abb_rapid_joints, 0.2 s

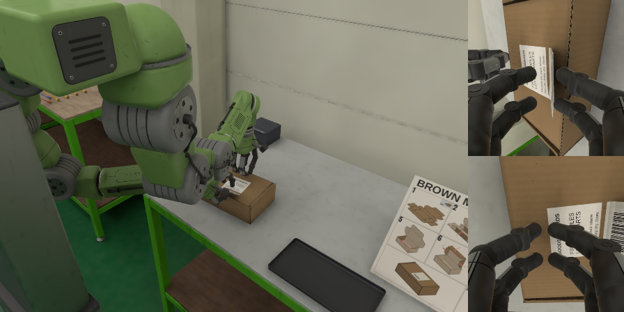R joints -19 20 37 42 42 -121 -119, 577 -24 915, 1 0 -100, -100 -1 -1, 5, tips 19 -11 147, 18 10 146, -18 10 146, -18 -11 147. L joints -49 -30 44 82 -19 -75 77, 469 -26 907, 77 -1 -64, -64 1 -77, 19, tips 18 18 146, 18 -18 146, -18 -17 146, -18 17 146. Torso joints 791. Base. Camera -230 -596 1614, 67 51 -54, 61 -79 0
T_ROB_R: MoveAbsJ [-19.3,19.9,36.8,41.9,41.6,-121.4,-119.5], vmax, fine, tool0;
T_ROB_R: g_MoveTo 5.1;
T_ROB_R: Set_thumb [18.6,-11.3,147.0];
T_ROB_R: Set_index [18.4,9.8,146.4];
T_ROB_R: Set_middle [-18.4,9.5,146.3];
T_ROB_R: Set_ring [-18.4,-11.4,146.8];
T_ROB_L: MoveAbsJ [-48.6,-30.3,43.7,81.9,-18.8,-74.7,76.7], vmax, fine, tool0;
T_ROB_L: g_MoveTo 19.3;
T_ROB_L: Set_thumb [18.2,17.5,146.3];
T_ROB_L: Set_index [18.4,-17.7,146.1];
T_ROB_L: Set_middle [-18.4,-17.5,146.2];
T_ROB_L: Set_ring [-18.4,16.5,145.7];
Set_torso [791.1];
Set_base [0.0,0.0,0.0];

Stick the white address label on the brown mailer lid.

T_ROB_R: MoveAbsJ [-19.3,20.4,36.3,41.4,41.6,-121.2,-119.6], vmax, fine, tool0;
T_ROB_R: g_MoveTo 3.4;
T_ROB_R: Set_thumb [18.7,-9.7,147.0];
T_ROB_R: Set_index [18.4,9.2,146.2];
T_ROB_R: Set_middle [-18.4,9.8,146.2];
T_ROB_R: Set_ring [-18.4,-9.4,146.8];
T_ROB_L: MoveAbsJ [-47.4,-29.2,43.5,81.1,-18.5,-73.9,75.4], vmax, fine, tool0;
T_ROB_L: g_MoveTo 19.5;
T_ROB_L: Set_thumb [18.0,18.3,146.3];
T_ROB_L: Set_index [18.4,-17.9,146.1];
T_ROB_L: Set_middle [-18.4,-17.6,146.1];
T_ROB_L: Set_ring [-18.4,18.5,146.7];
Set_base [0.0,0.1,0.0];
